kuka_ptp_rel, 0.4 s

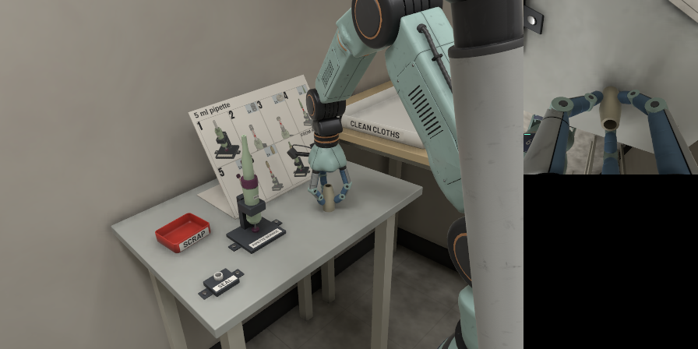R joints 29 22 103 8 44 68, 410 -230 797, 0 0 -100, -21 -98 0, 26, tips 0 -21 147, 17 10 147, -20 11 146. Torso joints 132. Base. Camera -106 541 1351, 62 -64 -46, -75 -65 -10

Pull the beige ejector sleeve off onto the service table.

PTP_REL {A1 0.00, A2 -0.06, A3 0.07, A4 0.01, A5 -0.03, A6 -0.01}
GRIP(52.1)
SET_thumb({thumb_x 0.0, thumb_y -18.7, thumb_z 0.0})
SET_index({index_x 17.4, index_y 11.1, index_z 0.1})
SET_middle({middle_x -16.4, middle_y 8.9, middle_z 1.1})
